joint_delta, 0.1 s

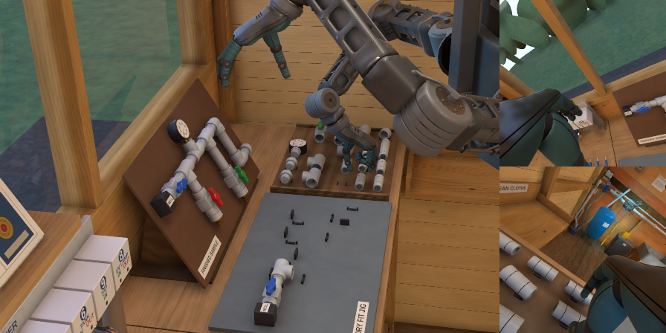R joints 71 81 -102 124 103 -85 -121, 248 -325 69, 0 0 -100, -95 32 0, 24, tips 15 20 124, 15 74 125, 6 44 74, -10 40 65. L joints 111 34 -69 88 -104 101 -130, 567 143 553, 0 0 -100, -100 0 0, 96, tips 15 12 123, 21 -106 124, 4 -106 125, -13 -107 122. Torso joints 630. Base. Camera 686 1536 1107, -6 -88 -47, -99 10 -5

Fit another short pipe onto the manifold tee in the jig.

R483482493480490515490494t500505500i500496500m500499500r501500500 B500500500
